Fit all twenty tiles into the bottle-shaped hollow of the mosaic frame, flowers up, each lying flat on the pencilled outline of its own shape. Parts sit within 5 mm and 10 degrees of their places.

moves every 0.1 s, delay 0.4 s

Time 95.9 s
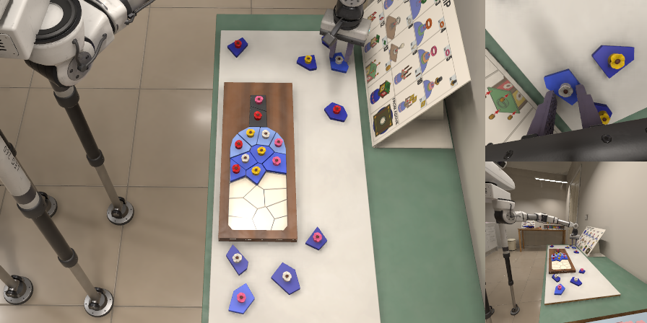C560 R565802500500600500407500538029e476725510

R501511498
R500509500
hold
R500501501
R500500500500500500472
hold
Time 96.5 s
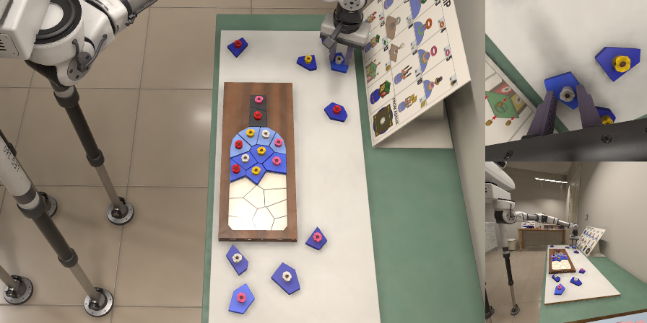C560 R565805500500600500407500538029e477726509

hold
hold
hold
hold
hold
hold
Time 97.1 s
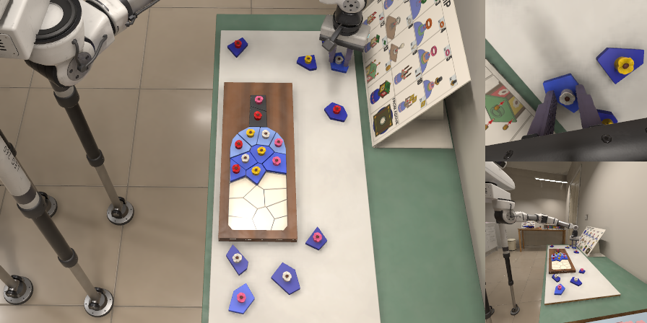C560 R565806500500600500407500538022e477727509

R500494500
R500486500
R498476496500502500500
R494471489500506500500
R487477476500514500500
R480487463500522501500
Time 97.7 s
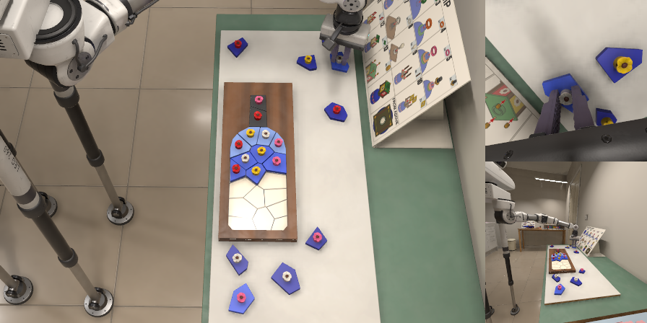C560 R565804500500600500407500538017e477727509

R475496451500529501500
R472499444500533501500
R470500441500535501500
R470501440500535501500
R470501440499535501500
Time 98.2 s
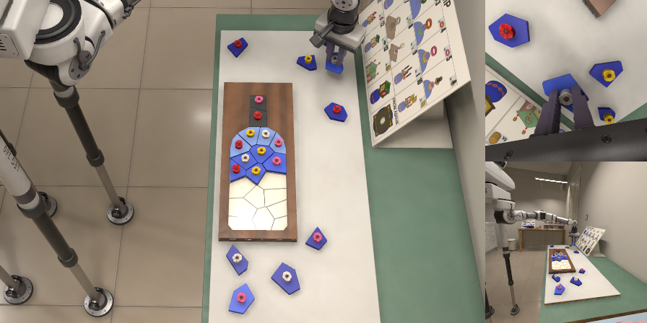C560 R558794487500600500420500560017e473719512

R470501440499535501500
R470501441500535501500
R470500441500535500500
R470500441499534500500
R471500442499534501500
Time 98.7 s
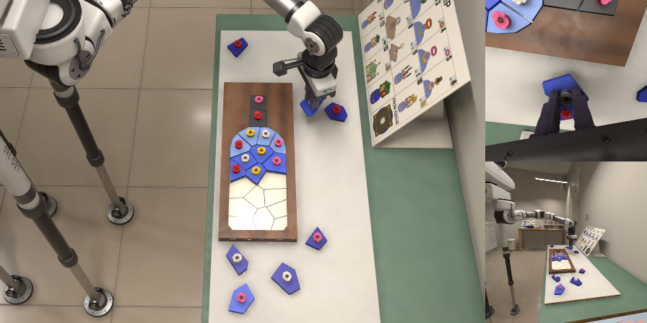C560 R541794456500600500472500596017e472716512

R473502446500531501500
R476503454500527500500
R483507468500519500500
R491510482500511500500
R496509492499505501500
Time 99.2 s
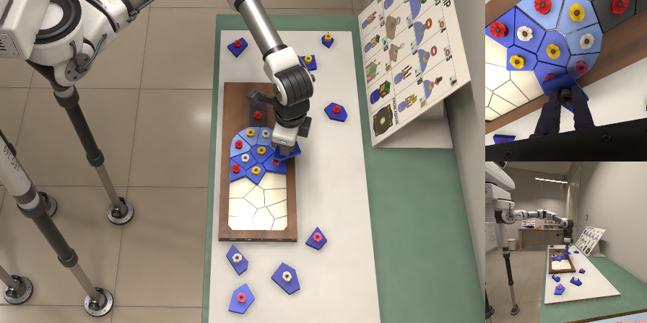C560 R525794425500600500536500593017e481715504

R499506498
R500503500
hold
hold
hold
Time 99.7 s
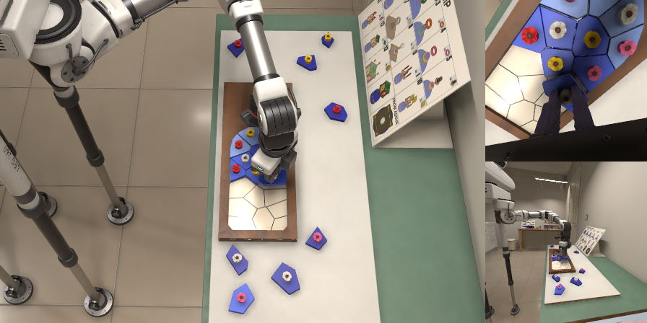C560 R518798412500600500558500581017e488717496

hold
R501501500
R501503500
R500505500
R500505500
R500505500
R500505500
R500504501
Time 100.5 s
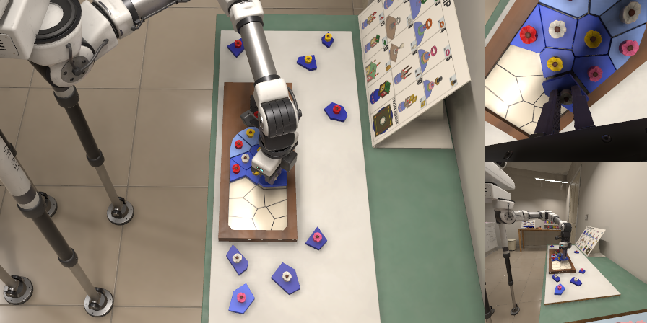C560 R518799412500600500558500582017e488718495

R501502501
R501501502
R500501502
R500502501
hold
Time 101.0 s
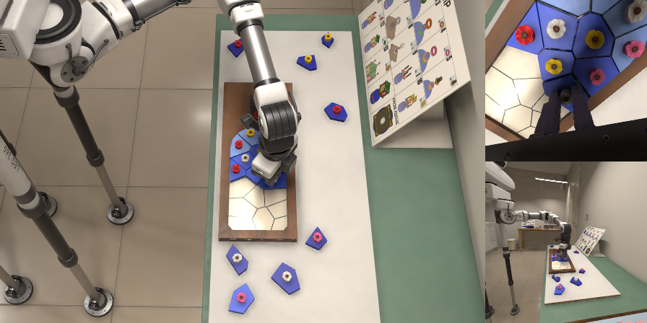C560 R518801413500600500558500582017e488720495

hold
hold
R500500500500500500512
hold
hold
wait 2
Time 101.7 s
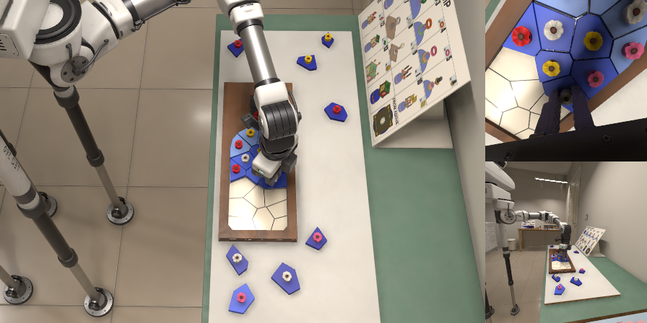C560 R519802413500600500558500582017e488720496

hold
R500495500
R500489499
R499485495501501500500
R497484488501503500500
R493489474500506500500
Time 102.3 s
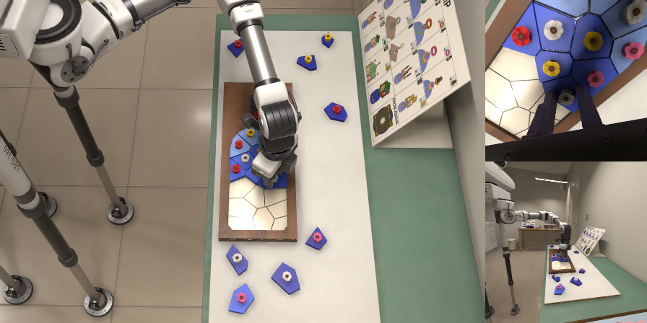C560 R519802413500600500558500582029e488720496

R489496460500509500500
R487500450500511500500e522506463
R487500445500512500500e523507455
R486500443500513500500e521505453
R485500443499513500500e518505449
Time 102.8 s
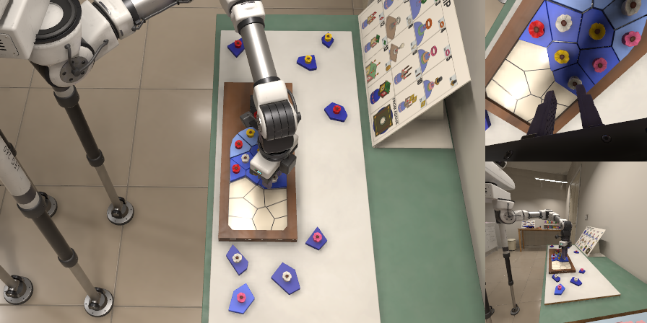C560 R517795408500600500562500579029e490716492

R485500443499513500500e515507447
R485500443500513500500
R485502444500513499500
R486505447499512500500
R489509456499509500500
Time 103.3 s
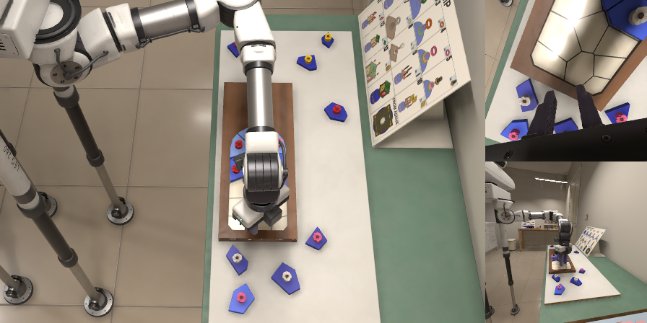C560 R509795379500600501578500563029e501719467

R492514468499507500500
R495513482
R498509493500502500500
R500504498
hold
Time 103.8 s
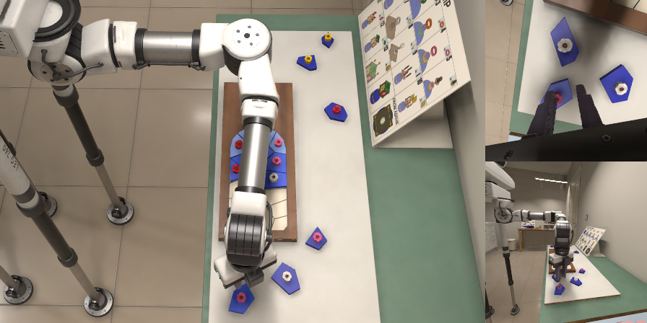C560 R501798350500600501590500544029e505723439

hold
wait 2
R500504500
R499508501
R499510501
R500508500
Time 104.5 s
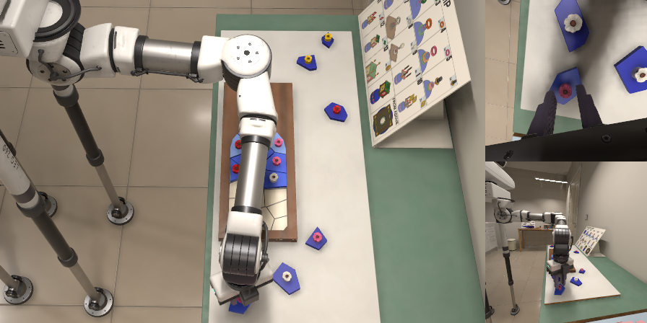C560 R499802345500600501591500540029e504725434

R500505500
hold
hold
R500500500500500499472
hold
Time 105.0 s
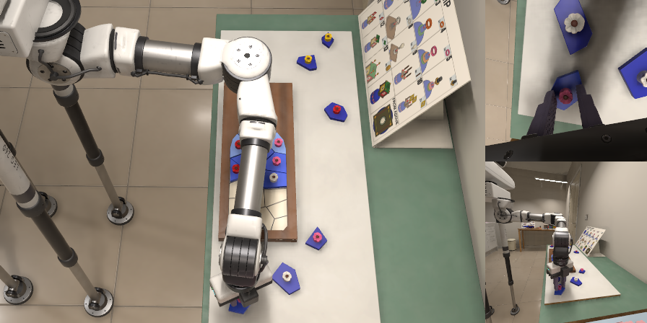C560 R499805346500600501591500541029e504727434

hold
hold
hold
hold
hold
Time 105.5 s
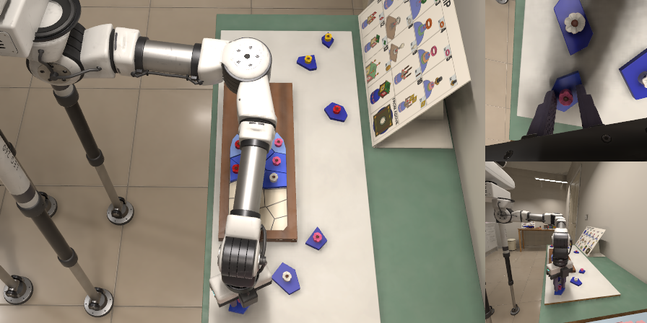C560 R499806346501600501591499541029e504727434

hold
R500494500
R500486500499499500500
R500477502499497500500
R500472507500492500500
R500478515500482500500
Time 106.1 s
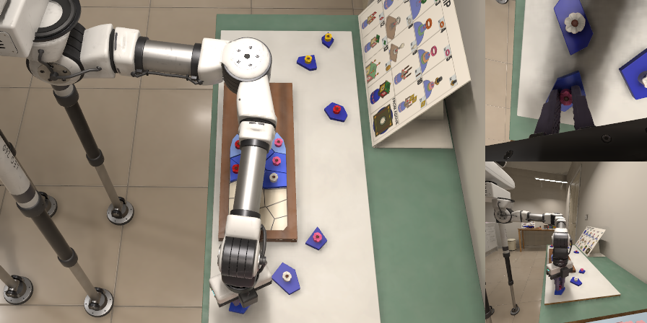C560 R499806346501600501591499541017e504727434

R500488523500472500500
R500495531500464501500
R500498535500459501500
R500500537500456500500
R500501537501456500500
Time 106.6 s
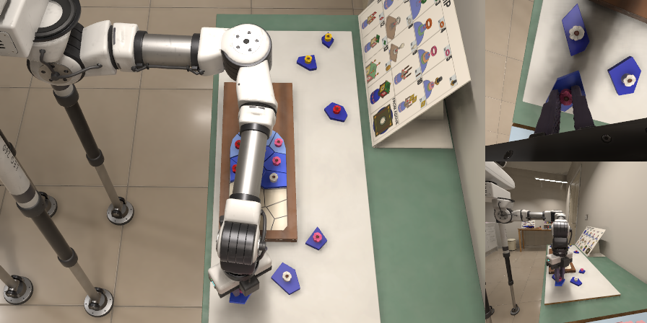C560 R499795349501600500585499553017e505721439

R500501537501456500500e494498536
R499500537500456500500e492499537
R499500536500456500500e491497535
R500500536500455500500e489497535
R500500537500455500500e487498535
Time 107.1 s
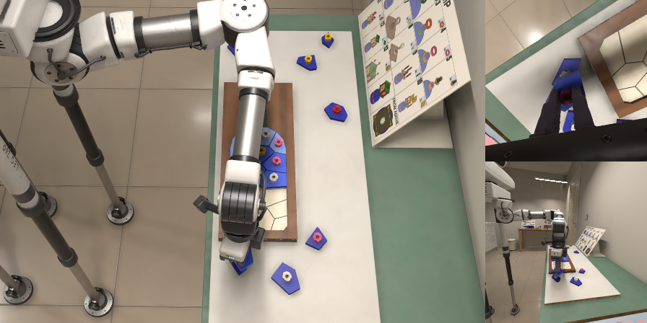C560 R500794367500600500525500597017e504718457

R500500537500456500500
R500500537500456500500
R500501536500457500500
R500501533500460500500
R500503529501465500500
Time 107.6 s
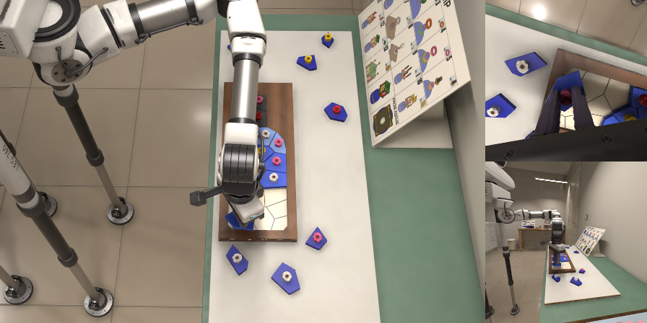C560 R500794387500600500445500584017e498717476

R500507520501475500500
R500510511500486500500
R500509505500494500500
R500506502
hold
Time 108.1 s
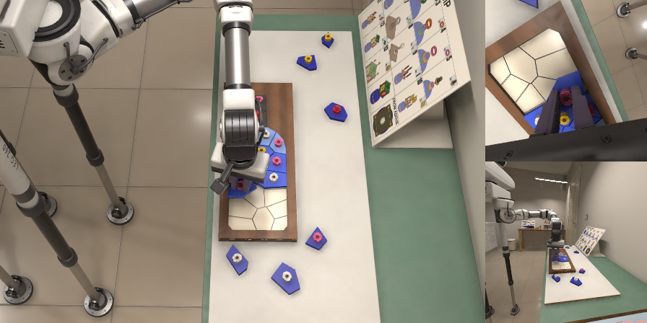C560 R500794405500600500403500523017e489715493

hold
hold
hold
hold
R500501499
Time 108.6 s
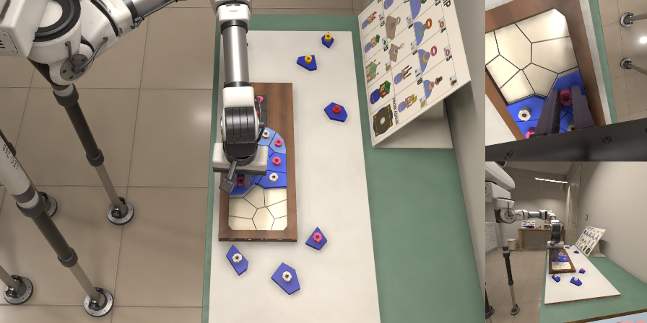C560 R500798408500600500401500510017e488717496

R500503499
R500505500
R500506500
R500506500
R499505500
R499504500
R499503501
R499502501
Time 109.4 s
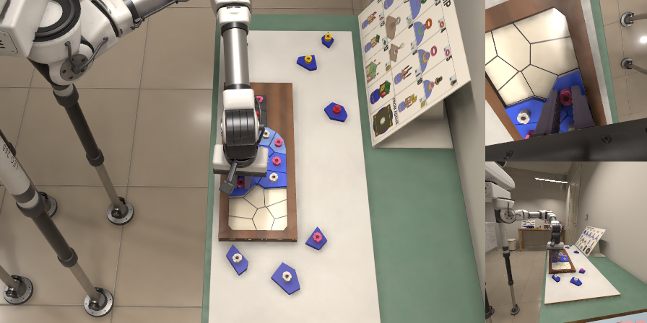C560 R500800408500600500401500510017e488718495

R500501500
hold
hold
R500501500500500500512
hold
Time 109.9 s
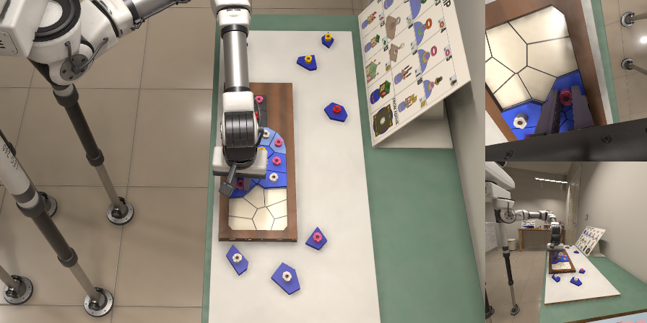C560 R500802409500600500401500510017e488719495

hold
hold
R500500500
hold
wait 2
R500495500
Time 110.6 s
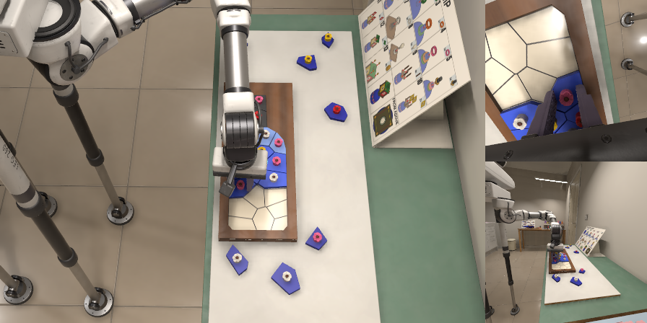C560 R500802408500600500401500510029e488719495

R500489501
R499484506
R499483514500501500500
R500489530500502500500e477494527
R499496544500502500500
R499500556500502500500
R499500563500503500500
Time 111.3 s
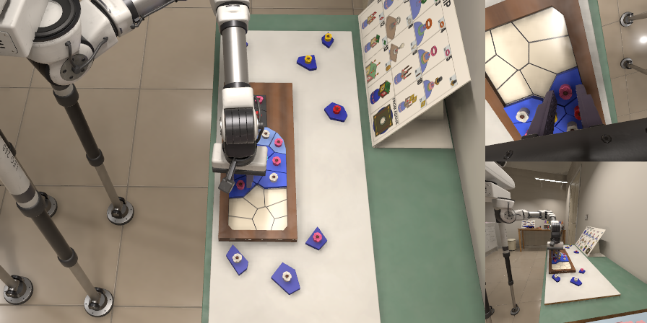C560 R500798409500600500401500510029e487717497

R499500565500503501500
R498500565500502501500
R499500565500502500500
R499500565501503500500
R499500565501503500500
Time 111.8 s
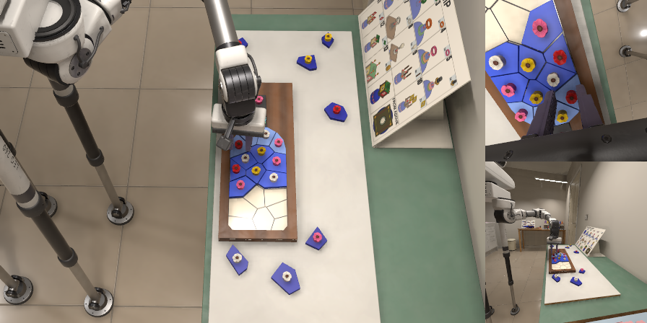C560 R500795434501600500401501514029e468713516

R499500565500503500500e451499512
R499500565500503501500e456500509
R499501565500503501500e462501506
R499502564500503500500
R499504561
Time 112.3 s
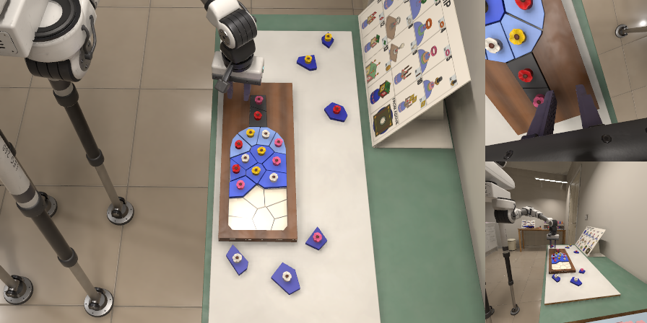C560 R500795469501600500402501519029e438709529

R499509549501502500500
R500514536
R500513520
R500509508
R500505502
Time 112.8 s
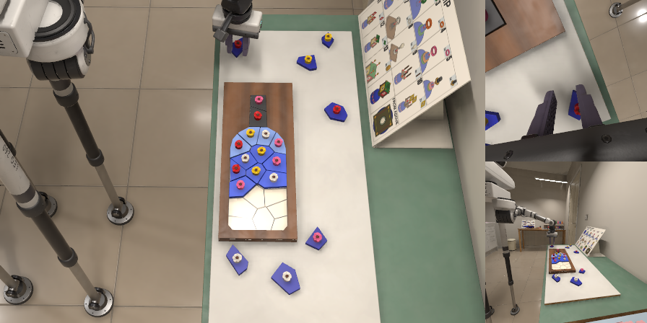C560 R500796504500600499403500524029e418710533

hold
hold
hold
hold
R501504500
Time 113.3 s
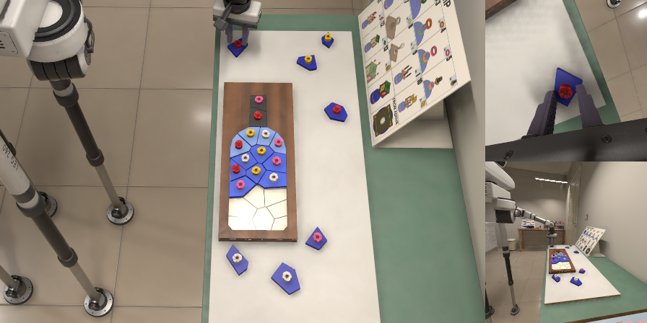C560 R501802515500600500403500526029e416713533

R501508500
R501509499
R500507500
R500504500
R500502501
hold
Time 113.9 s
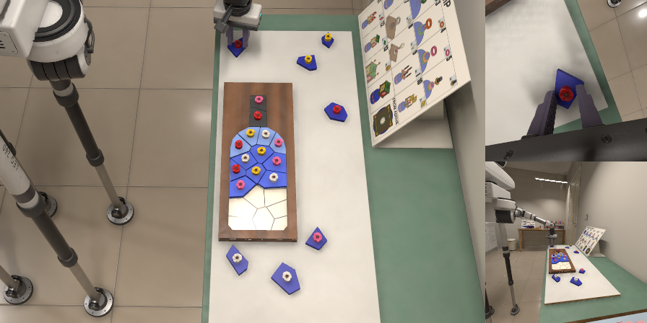C560 R501804514500600500403500525029e417714533

R500500500500500500472
hold
hold
hold
hold
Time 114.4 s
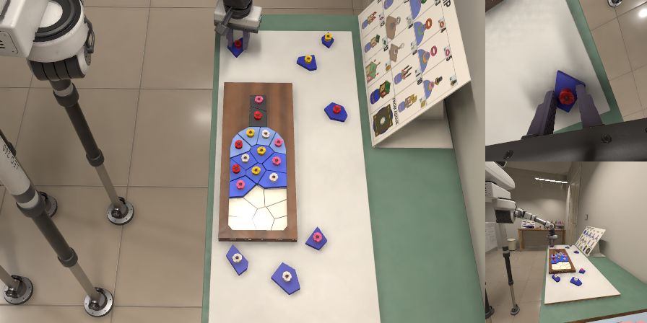C560 R501805514500600500403500525029e418715533

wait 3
R500494500
R500487499500501500500
R500478495
R502472488500502500500
R505478474500504500500
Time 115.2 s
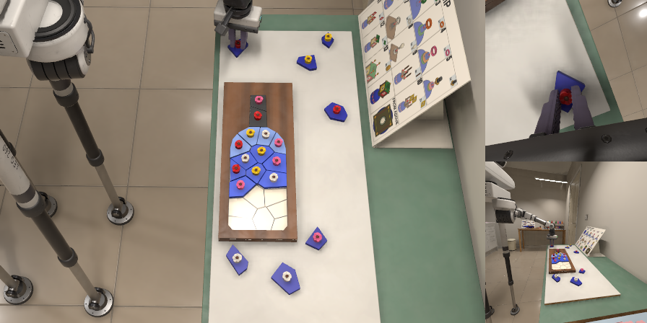C560 R501805514500600500403500525017e418715533

R508488459499506500500
R510496447500507500500
R511499439500509500500
R512500435500510500500e541504495
R512500435499509500500
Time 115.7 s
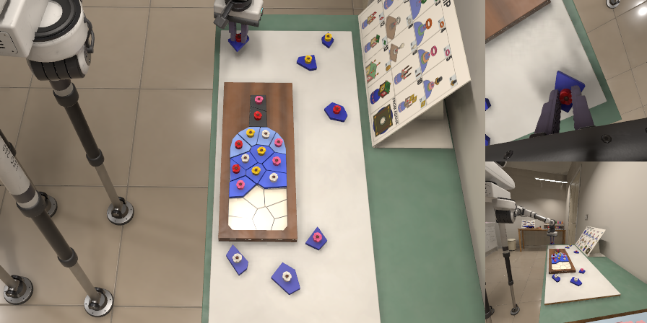C560 R502795509500600500404500529017e418709533

R512500436500509500500
R512500435500509500500
R512500435499509500500
R512500435499510500500
R512500436500510500500
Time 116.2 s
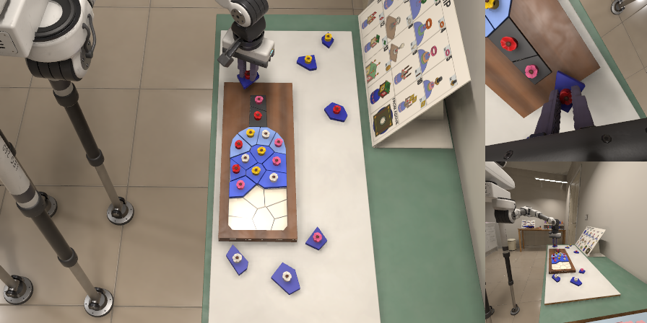C560 R507794476500600500410500544017e438709530

R512499436500509499500
R512499435499509499500
R511500436499509500500
R510501441500508500500
R509503449500507500500
